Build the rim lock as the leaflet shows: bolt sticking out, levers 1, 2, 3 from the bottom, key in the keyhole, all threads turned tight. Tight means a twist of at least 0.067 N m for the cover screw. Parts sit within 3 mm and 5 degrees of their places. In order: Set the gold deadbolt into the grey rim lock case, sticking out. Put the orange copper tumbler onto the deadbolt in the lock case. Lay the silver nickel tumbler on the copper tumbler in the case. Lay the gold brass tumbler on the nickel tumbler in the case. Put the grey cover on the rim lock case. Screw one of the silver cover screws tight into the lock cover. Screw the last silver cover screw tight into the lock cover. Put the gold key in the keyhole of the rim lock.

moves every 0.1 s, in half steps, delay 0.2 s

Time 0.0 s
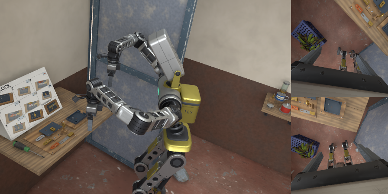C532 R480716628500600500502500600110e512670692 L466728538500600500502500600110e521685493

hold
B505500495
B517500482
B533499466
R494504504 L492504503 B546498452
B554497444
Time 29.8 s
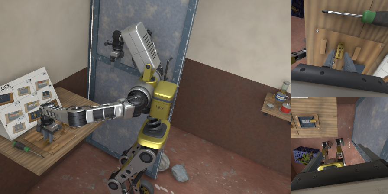C532 R482716673500600500528500596110e526676729 L402791567500600500412500547030e451709522

hold
hold
hold
L501500498500498500470
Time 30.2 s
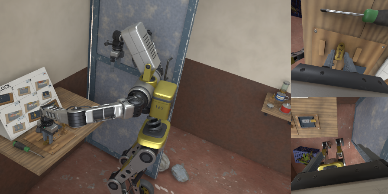C532 R483716673500600500528500596110e526676729 L402793567500600500412500547030e451710522

hold
L500500500500500500500
hold
Re502500501 L500490500e499488502
L499474502
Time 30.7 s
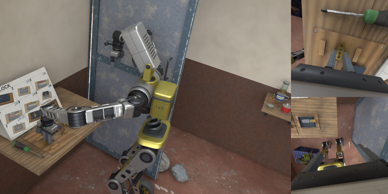C532 R483716673500600500528500596110e526676729 L402793567500600500411500547021e451710522

L500462520
L503460545
L502470572
L506486594
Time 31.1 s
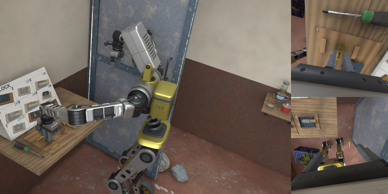C532 R483716673500600500528500596110e526676729 L402788568500600500412500547021e451707522

L510496604
L518500605
L525500604
L533500601e483496571
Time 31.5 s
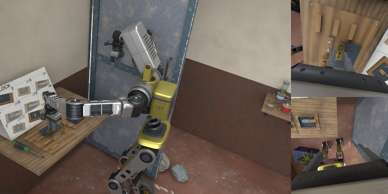C532 R482716673500600500528500596110e526676729 L403784587500600500412500547021e446706534

L541500598
L552500594
L560500584
L566500576
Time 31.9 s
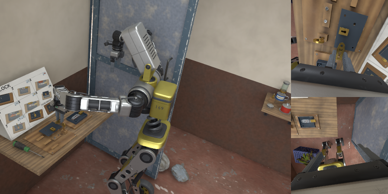C532 R482716673500600500528500596110e526676729 L410784609500600500412500547021e442705549

L561500561
L549500543
L534500527
L522502516
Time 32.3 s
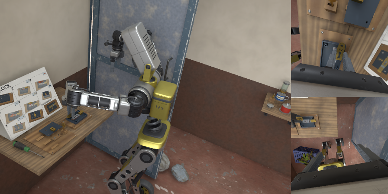C532 R483716673500600500528500596110e526676729 L423785625500600500412500547021e441705560

L512504507
L504506502
L500506500
hold
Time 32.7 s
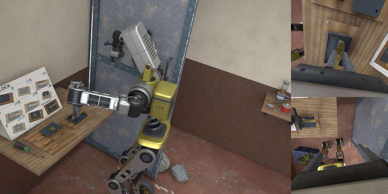C532 R483716673500600500528500596110e526676729 L429785629500600500412500547021e441705562

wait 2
L500500500
L500504500
L500508500
L500510500
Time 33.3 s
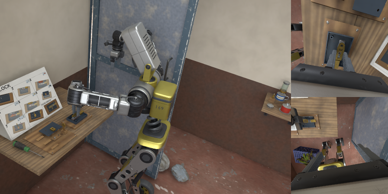C532 R483716673500600500528500596110e526676729 L429786629500600500412500547021e441706563

L500510500
L500510500
L500508500
L500508500
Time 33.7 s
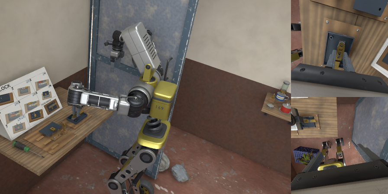C532 R483716673500600500528500596110e526676729 L429788629500600500412500547021e441707563

L500508500
hold
hold
hold
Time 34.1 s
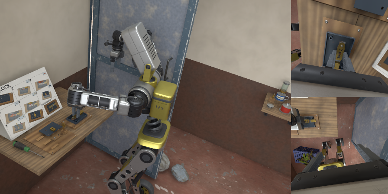C532 R483716673500600500528500596110e526676729 L429789629500600500412500547021e441708563

L500502500500500500519
hold
hold
hold
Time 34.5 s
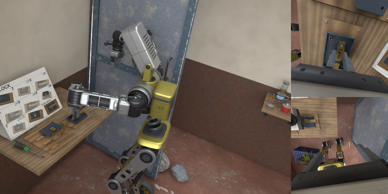C532 R483716673500600500528500596110e526676729 L429789629500600500412500547026e441708563

L497498501
L496484500
L492468499
L478452484e501466481
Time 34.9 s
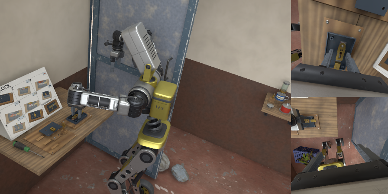C532 R483716673500600500528500596110e526676729 L429789629500600500412500547040e441708563

L465452464e501470466
L446468442e502486449
L435488427e503496447
L433498417
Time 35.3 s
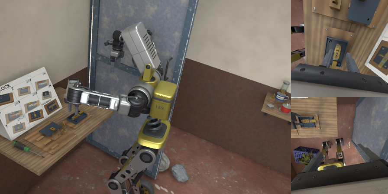C532 R483716673500600500528500596110e526676729 L424780624500600500412500547040e442702559

L439500413
L443502413
L450502418
L463502434
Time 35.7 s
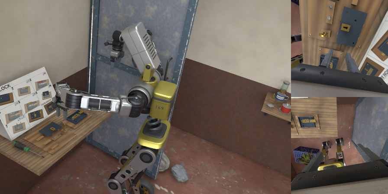C532 R483716673500600500528500596110e526676729 L410779606500600500412500547040e443702547

L476502453
L486502470
L491502481
L495504491
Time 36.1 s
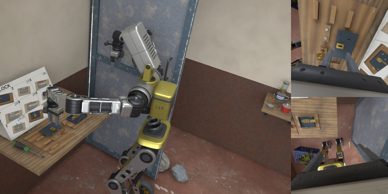C532 R483716673500600500528500596110e526676729 L403780593500600500412500547040e444704539

L499506497
hold
hold
hold
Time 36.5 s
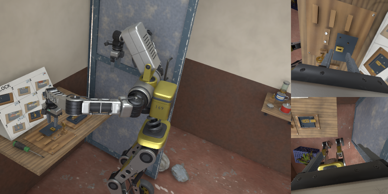C532 R483716673500600500528500596110e526676729 L402781591500600500412500547040e445704537

L500510500
L500522500
L500536500
L499542502
L499536502
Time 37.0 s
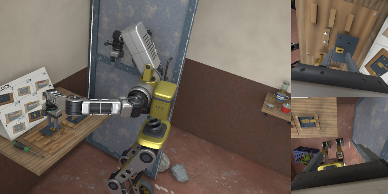C532 R483716673500600500528500596110e526676729 L402784591500600500412500547040e444706538

L500526500
L500514500
L500508500
L500502500
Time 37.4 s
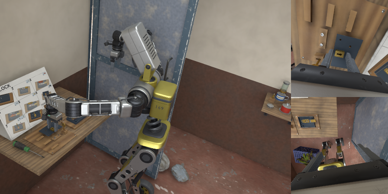C532 R483716673500600500528500596110e526676729 L402791592500600500412500547040e444709539

hold
hold
L500500500500500500460
hold
hold
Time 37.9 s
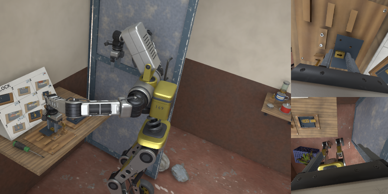C532 R483716673500600500528500596110e526676729 L402791592500600500412500547040e444710539

hold
L500496500
L502484501
L501466507
L514458530
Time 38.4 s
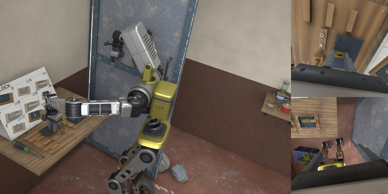C532 R482716673500600500528500596110e526676729 L402791592500600500412500547028e444710539

L527460555e496470524
L544474575
L556488584
L566498585
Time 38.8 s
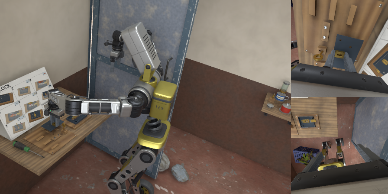C532 R482716673500600500528500596110e526676729 L405784598500600500412500547028e444705541

L573500579
L579500570
L577498559
L563498542
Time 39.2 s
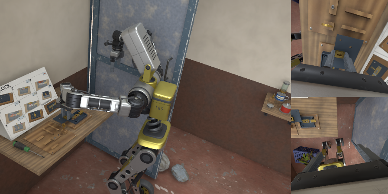C532 R482716673500600500528500596110e526676729 L418783615500600500412500547028e442704551

L547500527
L531502515
L518502510
L509504504
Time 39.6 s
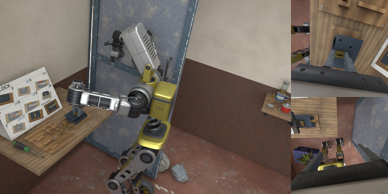C532 R483716673500600500528500596110e526676729 L432783625500600500412500547028e442703558

L504504502
hold
hold
L500500500
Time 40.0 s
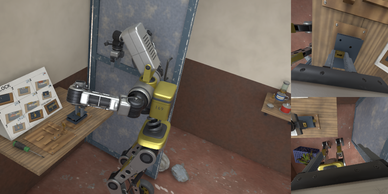C532 R482716673500600500528500596110e526676729 L435784626500600500412500547028e442703559

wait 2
L498502499
L498506499
L500508500
L500510500
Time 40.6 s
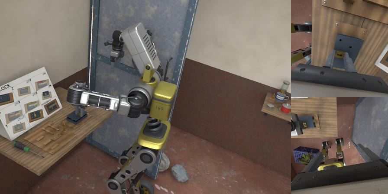C532 R483716673500600500528500596110e526676729 L435784626500600500412500547028e442703559

L500510500
L500508500
L500504500
hold
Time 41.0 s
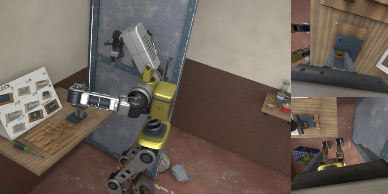C532 R482716673500600500528500596110e526676729 L435787626500600500412500547028e441705559

hold
L500502500500500500510
L500502500500500500507
hold
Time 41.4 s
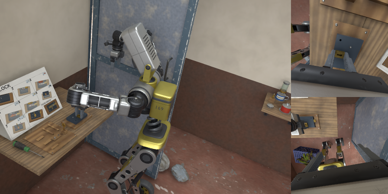C532 R483716673500600500528500596110e526676729 L435787626500600500412500547028e441705559

hold
L500492500
L500476500
L497458492
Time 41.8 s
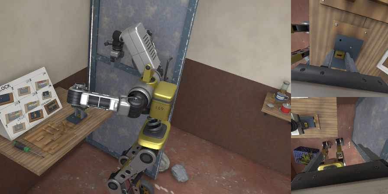C532 R483716673500600500528500596110e526676729 L435787626500600500412500547035e441705559

L491442481
L480444459e506464455
L468458437e509472439
L460476420e511488427
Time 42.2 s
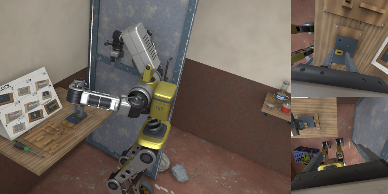C532 R483716673500600500528500596110e526676729 L433778623499600500412499547035e442701556

L459492413e515496428
L457498412
L457500412
L455500411
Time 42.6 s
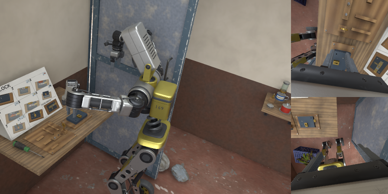C532 R483716673500600500528500596110e526676729 L425773606500600500412500547035e444697542

L455500411
L459504413
L461512418
L469522435
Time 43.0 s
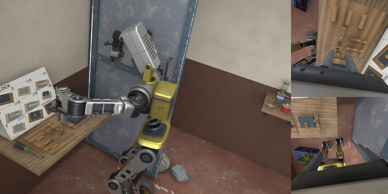C532 R483716673500600500528500596110e526676729 L415773587500600500412500547035e449699528

L480530459
L491530481
L496522494
L498516499
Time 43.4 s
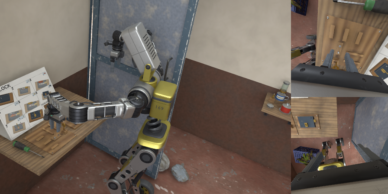C532 R483716673500600500528500596110e526676729 L410778575500600500412500547035e452702521

L499510502
hold
hold
hold
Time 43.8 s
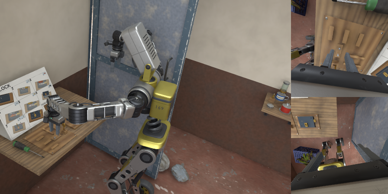C532 R483716673500600500528500596110e526676729 L409781575500600500412500547035e452704521

L500510500500500500484e498494504
L500522500e494502508
L500536500
L500544500
L500536500
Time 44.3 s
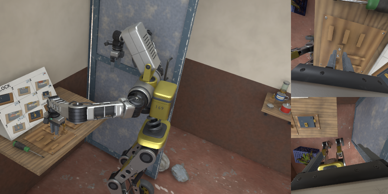C532 R483716673500600500528500596110e526676729 L409784575500600500412500547019e451703522

L499524502
L500514500
L500508500
hold
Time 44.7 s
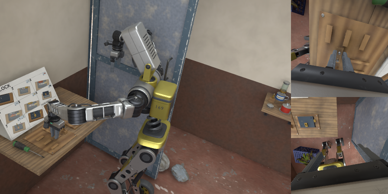C532 R483716673500600500528500596110e526676729 L409791575500600500412500547019e450707523

L500500500
hold
hold
L500500500500500500481
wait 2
